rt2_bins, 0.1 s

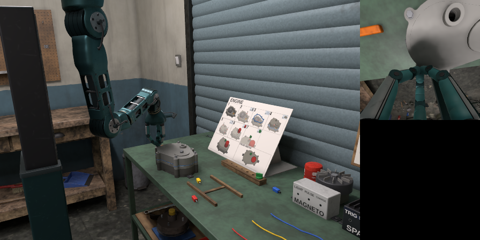R 371 196 107, 0 0 -100, -63 -78 0, 0, tips 0 -7 152, 6 3 153, -4 3 150. Base. Camera -109 -996 520, 44 87 -24, 89 -46 -5

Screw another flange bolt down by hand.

0 128 128 131 128 128 144 201 128 128 128 128 128 128 128 128 128 128 128 128
